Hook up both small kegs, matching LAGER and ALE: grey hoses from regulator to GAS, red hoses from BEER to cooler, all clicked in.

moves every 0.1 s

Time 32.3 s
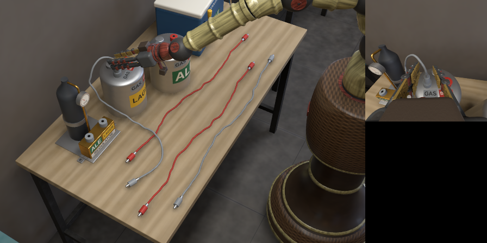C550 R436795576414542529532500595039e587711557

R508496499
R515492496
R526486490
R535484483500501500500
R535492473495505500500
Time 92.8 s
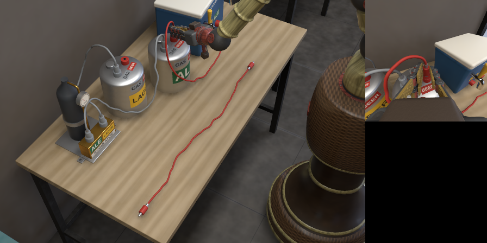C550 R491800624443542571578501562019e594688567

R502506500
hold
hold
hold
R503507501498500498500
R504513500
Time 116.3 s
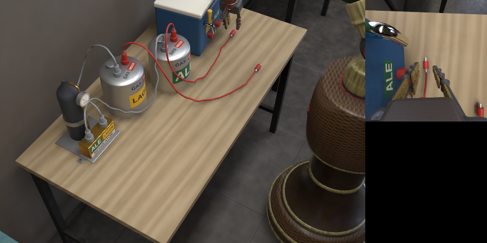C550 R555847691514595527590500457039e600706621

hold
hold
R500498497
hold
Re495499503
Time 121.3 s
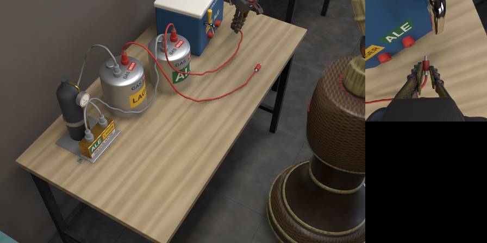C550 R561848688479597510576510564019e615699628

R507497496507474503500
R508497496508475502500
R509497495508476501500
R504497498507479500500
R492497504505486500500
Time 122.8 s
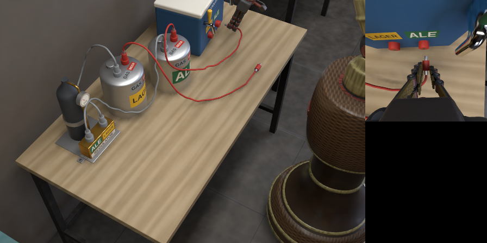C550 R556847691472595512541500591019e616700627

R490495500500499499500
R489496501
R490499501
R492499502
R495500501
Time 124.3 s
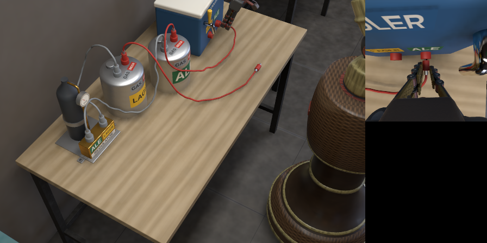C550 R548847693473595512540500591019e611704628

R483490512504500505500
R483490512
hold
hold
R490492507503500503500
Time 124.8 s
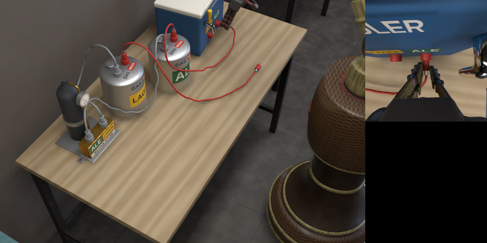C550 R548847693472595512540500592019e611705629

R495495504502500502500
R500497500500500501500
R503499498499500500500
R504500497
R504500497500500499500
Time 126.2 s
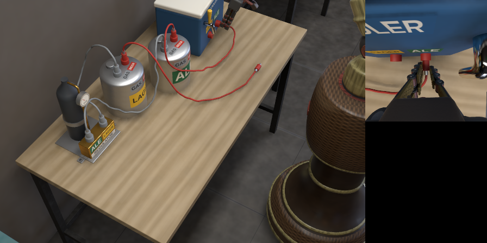C550 R548847693472595512540500592019e612703628

hold
hold
hold
hold
hold
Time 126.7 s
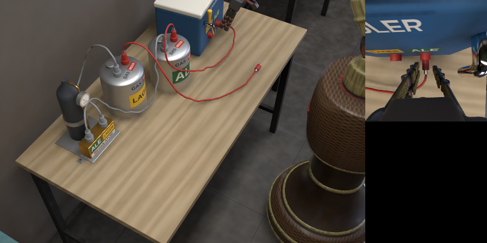C550 R548847693472595512540500592039e612703628

R501498498
R504493497
R508486495500500499500
R511473492
R514464488499501500500
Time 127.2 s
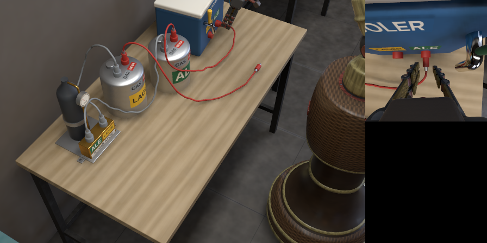C550 R550842692473596512540500592039e614699626

R517464479499506504500
R519472469498513508500
R516485464497519510500
R512494468496523511500
R511501471496525510500
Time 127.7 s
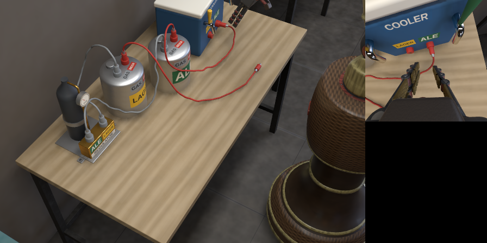C550 R558830678464592516561510579039e624686614

R511502473496525508500
R512501471497525506500
R512501471497526505500
R512501471496527503500
R512502472496527501500
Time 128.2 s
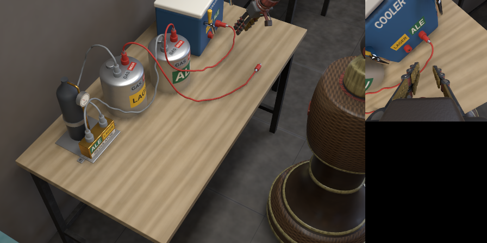C550 R564832664464589529588522542039e628684600

R511503472496526499500
R511503472496526498500
R512502472496526497500
R513502471496526495500
R513503471496526494500
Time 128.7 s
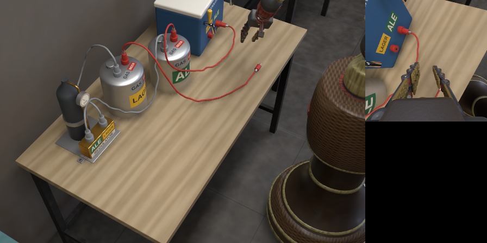C550 R570833650484592535598519495039e619676596

R513504471495525493500
R513505470495525491500
R514507469495524491500
R514515469495519492500
R514524473496514494500
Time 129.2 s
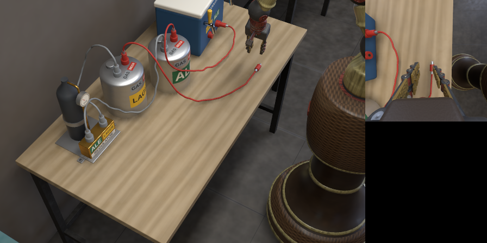C550 R576837635511595529589504454039e607677592

R510526483498508496500
R506522494
R503513500
hold
hold
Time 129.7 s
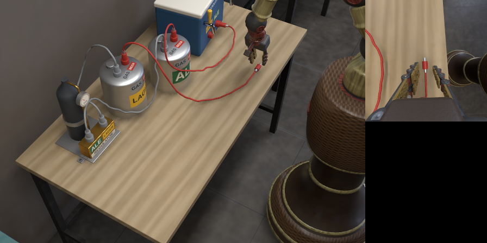C550 R579847631517595527585500448039e600683594

hold
hold
hold
R500499500
hold
R500498500
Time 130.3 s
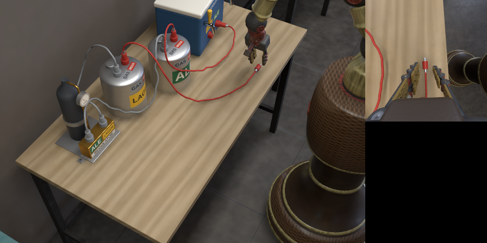C550 R579847631517595527585500448039e600683594

hold
hold
R501499500
R501501500500500500492
R500506500
R500512499500499500500
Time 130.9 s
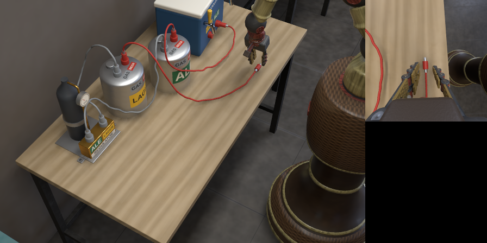C550 R579849631517595527585500448036e600684595

R499516500500498501500
R499517500
R501517500
R501515500
R501511501
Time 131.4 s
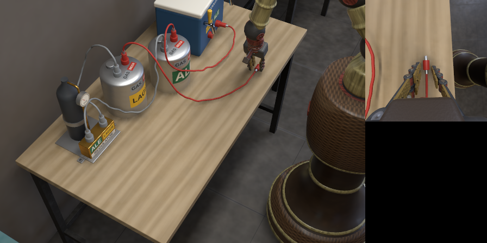C550 R578858631516595527586500449031e594691598

R502508501500499500500
hold
R501500500500500500500
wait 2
R501500500500500500469
hold
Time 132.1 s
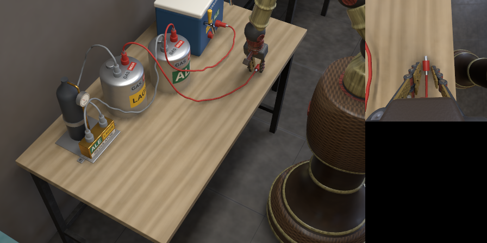C550 R578859631515595527587500450031e593693599

hold
hold
hold
hold
hold
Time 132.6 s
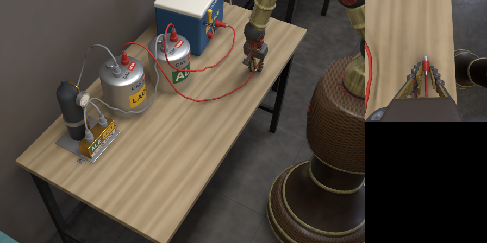C550 R578859632515595527586500450020e593693599

hold
hold
hold
hold
hold
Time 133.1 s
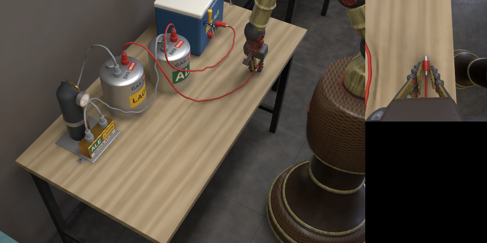C550 R578859631516595527586500450019e593693599

R501496500
R501489500
R500479501501498501500
R499470503502494502500
R497467505504488503500
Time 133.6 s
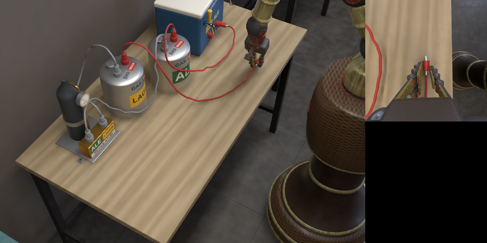C550 R578850632512595529589503455019e598687596

R495471509505482504500
R493478511506478505500
R491483513505476506500
R489486514504475506500
R489488516502474506500
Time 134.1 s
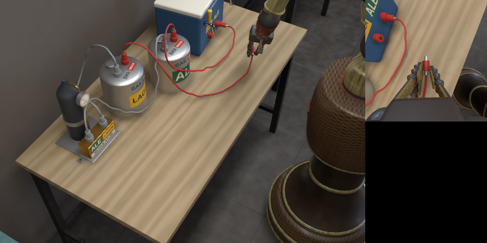C550 R573841639489592537599514495019e611679593

R489491517501474505500
R489493517501474504500
R488495517500474503500
R488496517500474501500
R489496517500473499500
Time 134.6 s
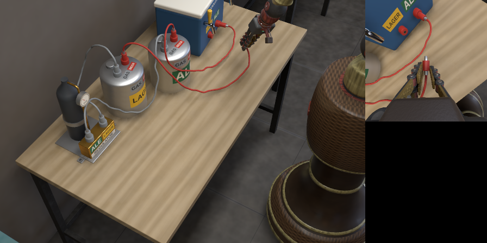C550 R566839648470591527590518539019e626684594

R489496517500473498500e512516506
R489495517501474497500e501511513
R488496517502475496500e494508517
R489497517503475494500e491507518
R489496517504475493500e487506517
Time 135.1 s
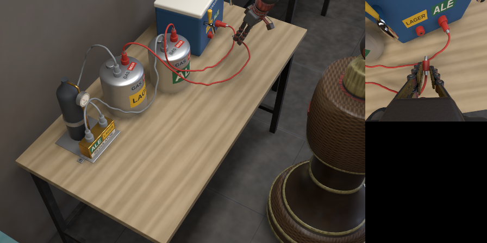C550 R560838657467593514564511576019e628690599

R488498518505477493500e485508517
R484501521506480494500
R481507521505484495500
R478513518
R480517513502497500500
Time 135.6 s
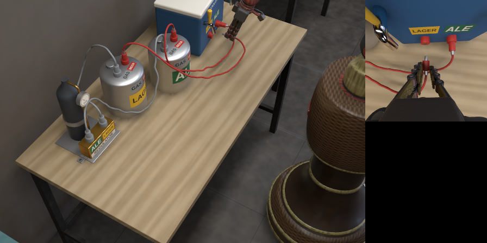C550 R551842668472595512541501591019e619696608

R484516508
R490511504
R496504500
R499499499
hold
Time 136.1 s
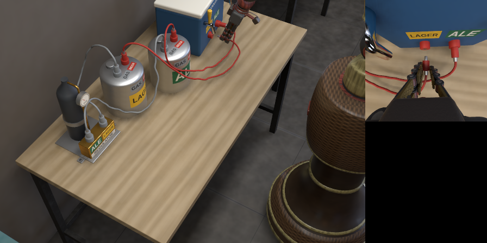C550 R547847669471595513541500591019e615702611

hold
R501499499
hold
R496498501499500499500
R490496503
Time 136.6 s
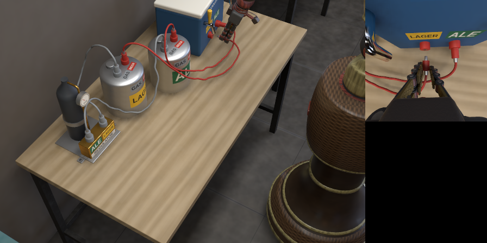C550 R546847670472595512541500591019e615702611

R488497504500499499500
R490500503
R493501502
R494500502
R495497502
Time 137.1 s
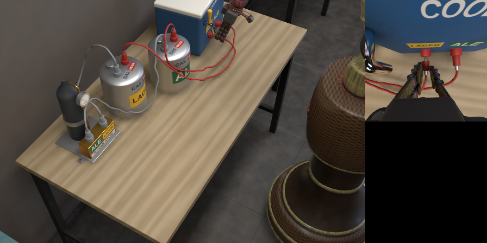C550 R541847672473595512540500592019e611704613

R494497503501500501500
R494497503
hold
hold
hold
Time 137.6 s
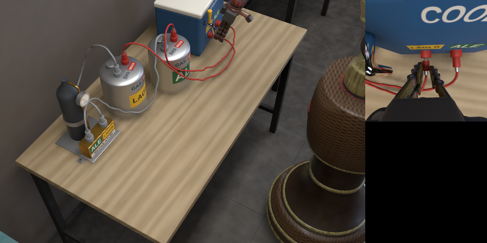C550 R540847672473596512539500592019e610705613

R493495504501501502500
R490494507502501503500
R487492509503500504500
R483490511
R480489513504501505500
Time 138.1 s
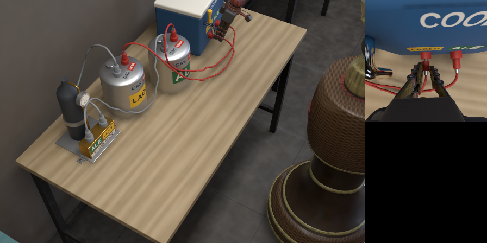C550 R539847673473596511539500592019e610706614

R478488515505501506500
R481488513
R481488513
hold
hold
R487491509503501504500
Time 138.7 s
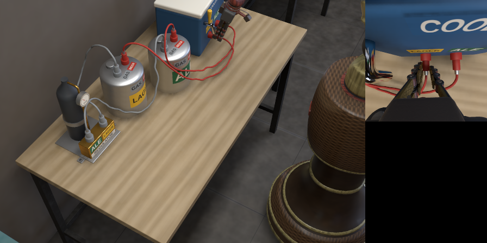C550 R538847673473595512540500592019e609707614

R492494505502500503500
R498498501501500501500
R503500498500500500500
R504501497
hold
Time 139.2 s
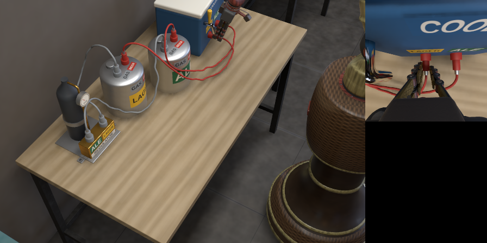C550 R538847673473596512539500592019e610705614

R504501497499500499500
hold
hold
R501498499500500500500
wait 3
R501498499
